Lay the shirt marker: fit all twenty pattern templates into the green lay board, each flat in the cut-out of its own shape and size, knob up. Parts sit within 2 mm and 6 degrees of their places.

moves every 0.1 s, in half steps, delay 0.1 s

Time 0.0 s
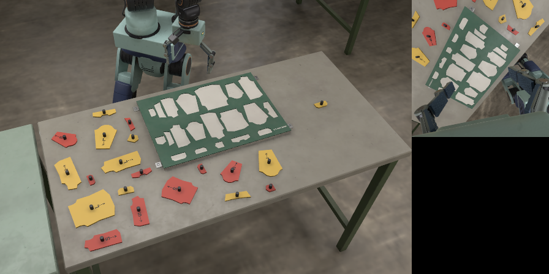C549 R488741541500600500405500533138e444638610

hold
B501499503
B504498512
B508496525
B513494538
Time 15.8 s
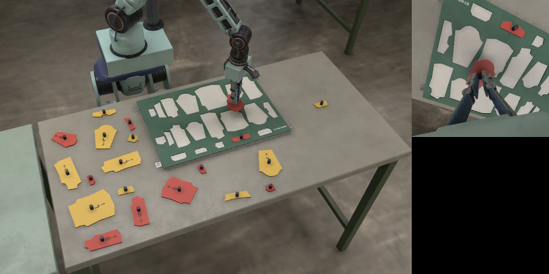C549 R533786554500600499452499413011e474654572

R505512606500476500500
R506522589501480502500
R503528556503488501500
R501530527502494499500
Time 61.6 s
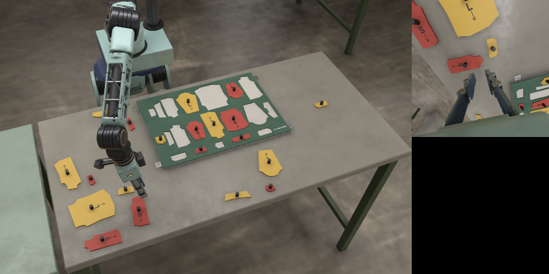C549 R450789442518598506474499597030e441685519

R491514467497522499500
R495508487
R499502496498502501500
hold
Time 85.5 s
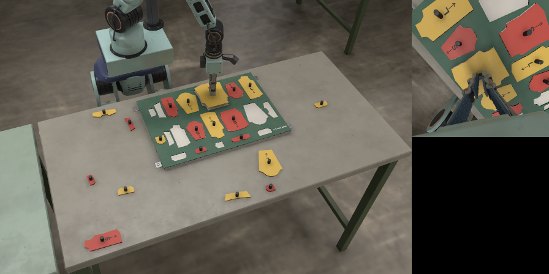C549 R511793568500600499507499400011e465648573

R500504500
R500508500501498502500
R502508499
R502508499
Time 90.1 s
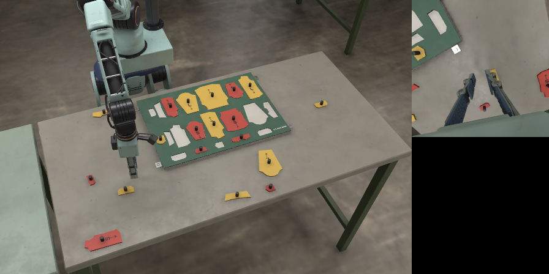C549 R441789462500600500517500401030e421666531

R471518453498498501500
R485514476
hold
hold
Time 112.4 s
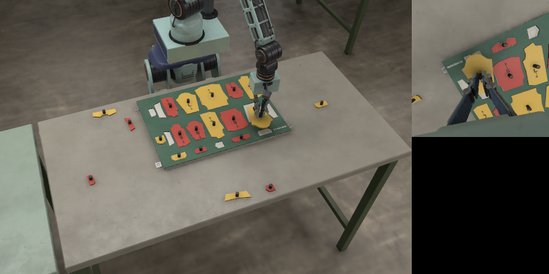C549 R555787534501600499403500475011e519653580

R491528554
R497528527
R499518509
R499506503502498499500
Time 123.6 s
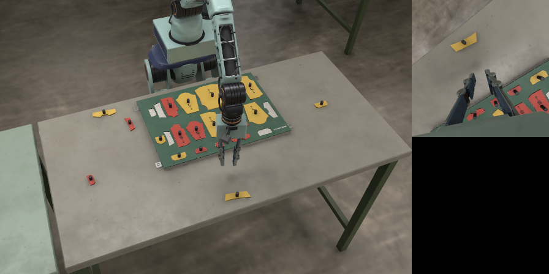C549 R524788473500599488400500499030e508669555

R527504402500526500500
R524508422498522501500
R517510439497516499500
R511512460497510499500
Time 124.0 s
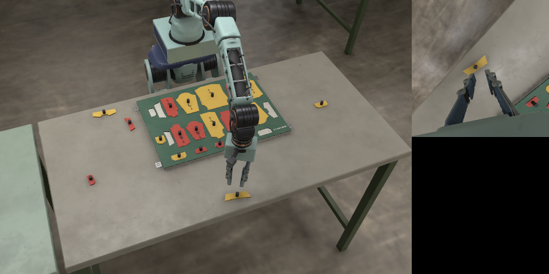C549 R530790454497599490402499518030e513690543

R505512477497506499500
hold
R501500497
hold
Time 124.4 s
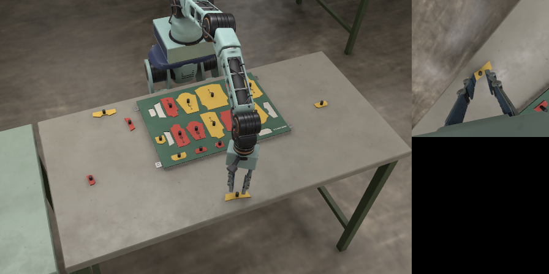C549 R531792450497599490402500521030e513698539

hold
R502510499
R502520499
R499526498
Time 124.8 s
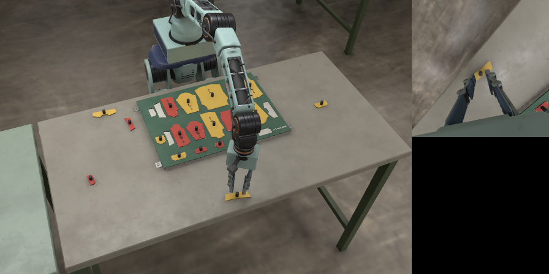C549 R531793450497599489402500521030e513698539

R499526498
R500520500
R500512500500500500470
R500504500
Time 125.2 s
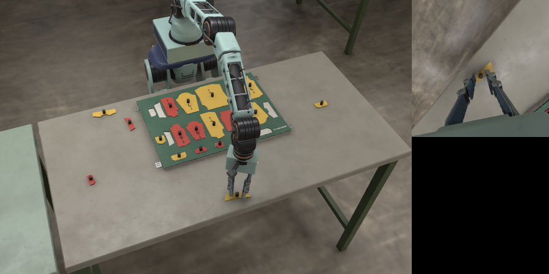C549 R531798450497599489402500521030e513701538

hold
hold
hold
hold
hold
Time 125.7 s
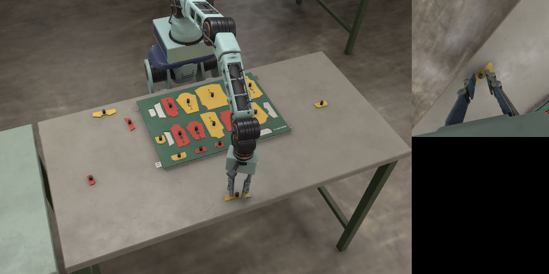C549 R531798450497599489402500521025e513701538

hold
hold
hold
R500496500
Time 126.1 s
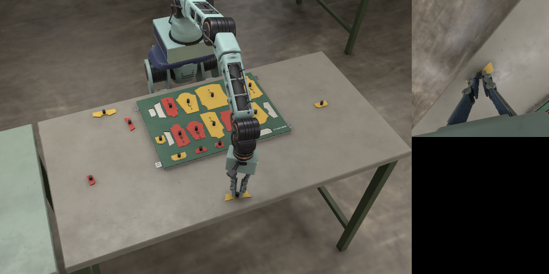C549 R531798450497599489402500521011e513701538

R501478502
R496458506500496500500
R474446530500482500500
R451446559502466499500
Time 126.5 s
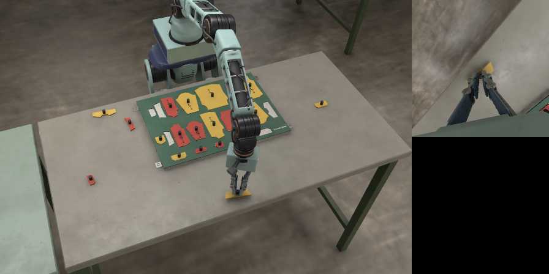C549 R531794450498599489402500520011e513698539

R435460586502454499500
R425484600502446499500
R420500606503444501500
R419500607503444501500
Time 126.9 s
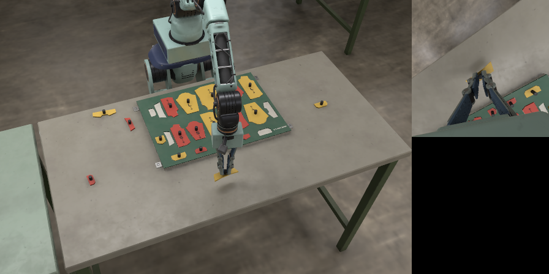C549 R518786467502599488401500488011e503673550

R420500606503444501500
R419502609503444501500
R419502609503446501500
R419500609503446501500
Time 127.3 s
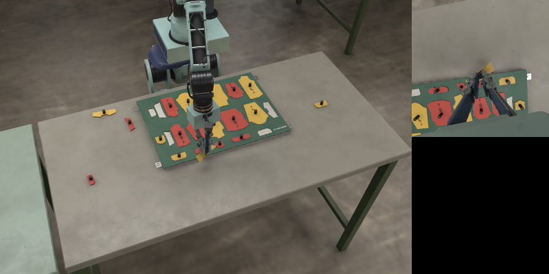C549 R501786490506599489414499448011e488657562

R420500606504446501500
R420500606504446501500
R420502604503448501500
R420502604503448501500
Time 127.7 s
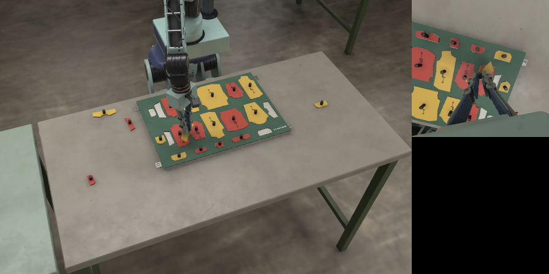C549 R484786513509599493442499419011e475649574

R418502605502448499500
R419504602502448499500
R427512589501454502500
R439522574501462502500
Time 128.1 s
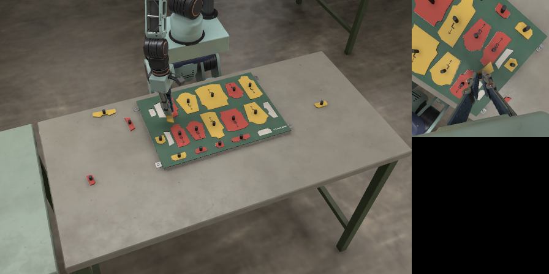C549 R467786536511599497477499403011e465644587

R460530548503476501500
R481532524503488501500
R494520506
hold
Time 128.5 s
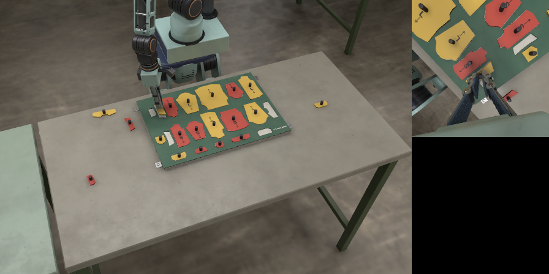C549 R457792548511599500496500400011e458645589

R500500500
hold
hold
R500504500
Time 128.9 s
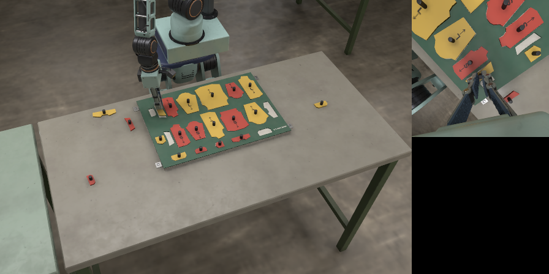C549 R457793548510599500496500400011e458646588

R500508500
R501508497
R502508499
R500508500
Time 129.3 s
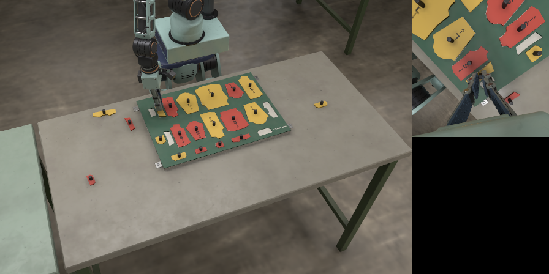C549 R458794548510599500496500400011e458646587

R500510500
hold
R500502500
hold
hold
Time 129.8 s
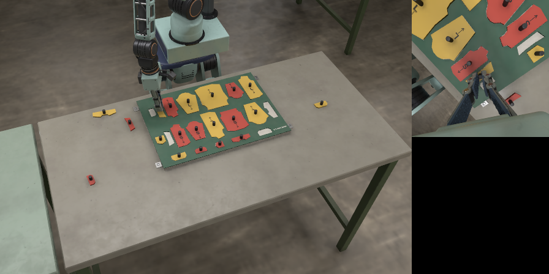C549 R458796548510599500496500400011e457647586

R500502500500500500510
R500502500500500500509
hold
hold
R500490500
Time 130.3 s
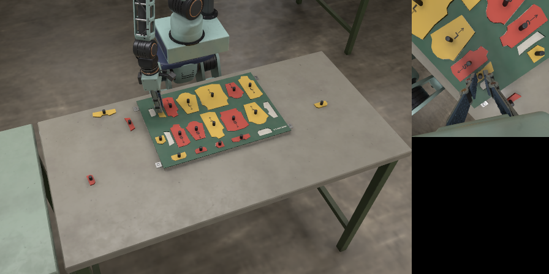C549 R458796548510599500496500400020e457647585

R500476500
R483466489499504503500
R453468470499514504500
R427480454500524506510
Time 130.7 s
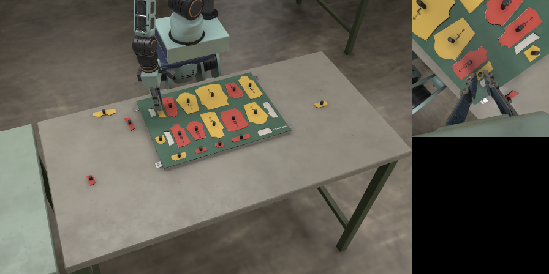C549 R456792547509600499495500400020e459645589

R411494446501528508500
R415502449501528510500
R423508455503524509500
R442514467503518508500
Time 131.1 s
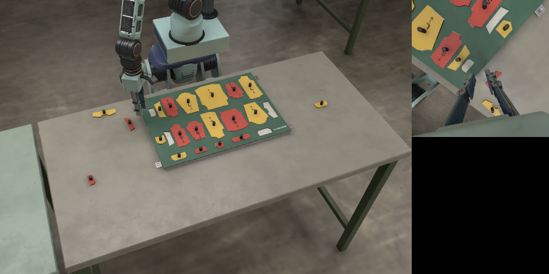C549 R439789537504600499476500403030e456648585

R464518481499512504500
R480516490499508504500
R492508496
hold
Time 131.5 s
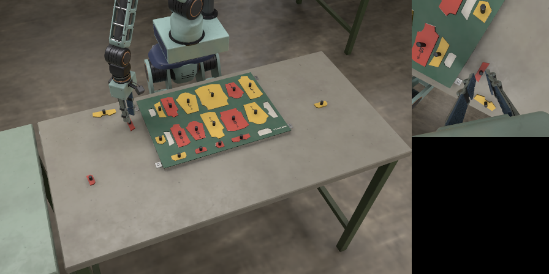C549 R430792532500600500466500406030e452652579

hold
R500510500
R502520499
R502526499
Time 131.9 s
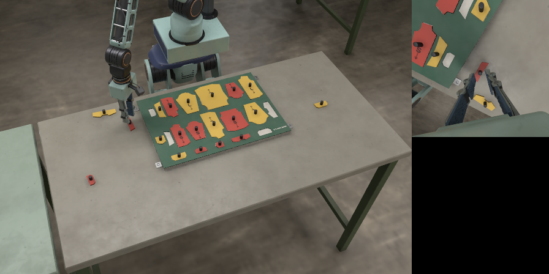C549 R429793532499600500466500406030e452652578

R500526500
R500520500
R500512500500500500470
R499504498
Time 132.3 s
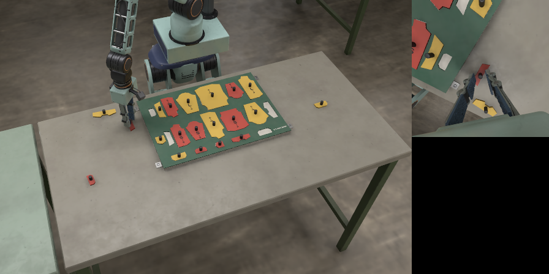C549 R430799532500600500466500406030e450655575

hold
R500500500
hold
hold
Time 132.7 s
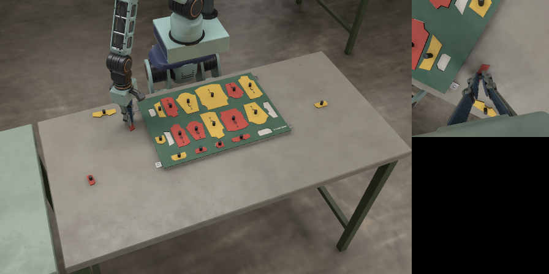C549 R429799532500600500466500406011e450655575

R500498500
R500482500
R506464498
R531448485500502500500
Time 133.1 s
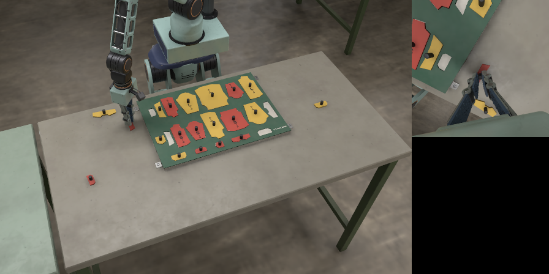C549 R429798532499600500466500406011e451655576

R560446471500504500500
R585462460500504500500
R600482452500504500500
R606494446500506500500
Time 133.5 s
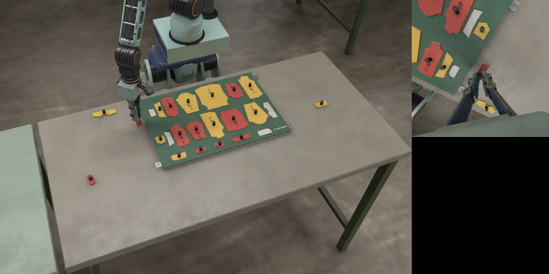C549 R441788526499600500464499407011e460650579

R603504449499506498500
R592514455499506498500
R574522464
R547528477499502498500
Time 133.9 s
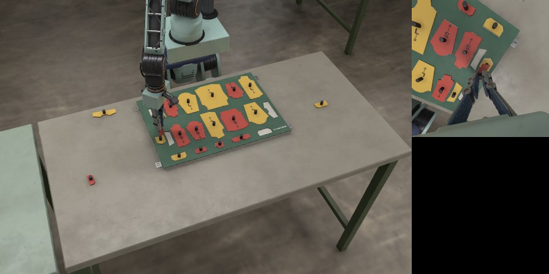C549 R463788515499600500460499408011e469651572

R521528488
R505516496
hold
R500500500
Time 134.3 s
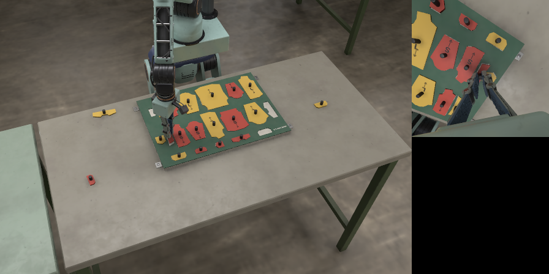C549 R469793511500600500459500409011e471655566

hold
hold
R501504502
R501508502500502500500
R501510502
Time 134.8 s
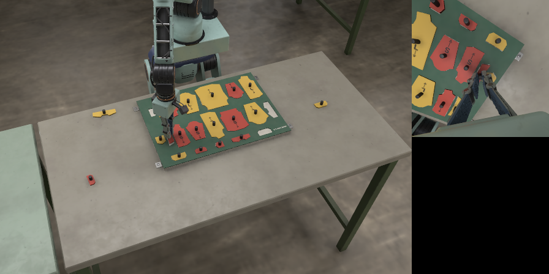C549 R469793512500600499459499409011e471655566

R500508500
R500508500
R500508500
R500506500
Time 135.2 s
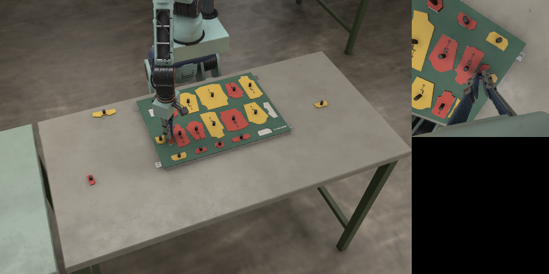C549 R469795512500600499458499409011e471656565

hold
hold
R500500500500500500510
R500500500500500500509
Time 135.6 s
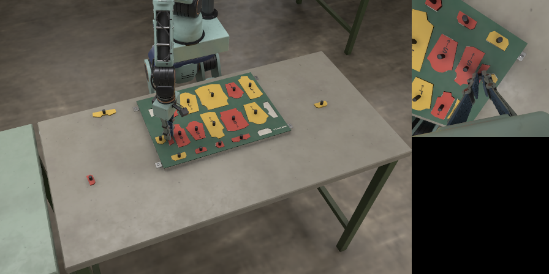C549 R469796512500600499459499409011e471656565

hold
hold
R500498500
R500482500
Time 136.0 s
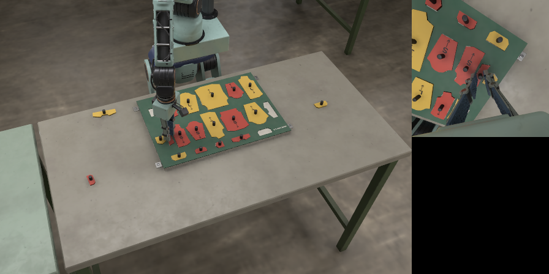C549 R469796512500600499458499409020e471656565

R492466503
R460466520
R426476536500500500510
R404486546500502500500
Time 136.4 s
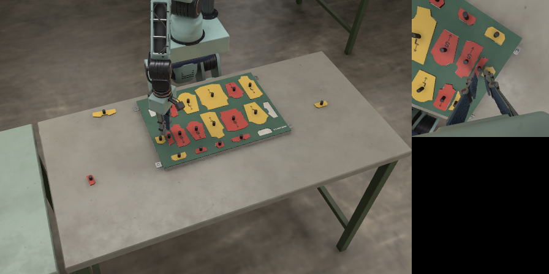C549 R464790515500600499459499409020e470653569

R395494551
R391498553500502500500
R393500552502504499500
R391500553
